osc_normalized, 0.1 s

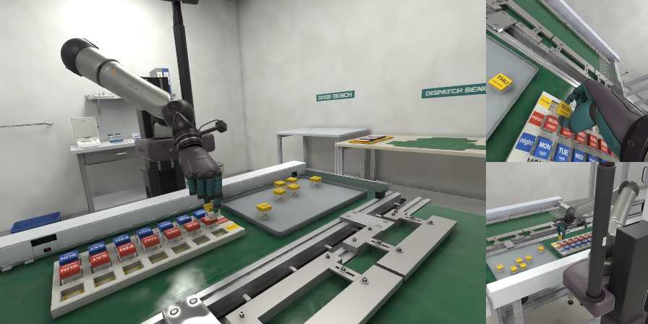R 587 -105 81, -1 0 -100, 100 -8 -1, 14, tips 15 27 124, 15 67 125, 7 45 63, -10 43 56, -22 42 51. Base. Camera 1067 -345 286, -80 56 -21, 59 81 -8

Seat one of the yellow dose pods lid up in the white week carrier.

[0.013, -0.159, -0.001, 0.001, 0.001, 0.010, 1.00, 0.000, 0.000, 0.000, 0.000, 0.000, 0.000, 0.000, 0.000, 0.000, 0.000, 0.000, 0.000, 0.000, 0.000, 0.000, 0.000, 0.000, 0.000]
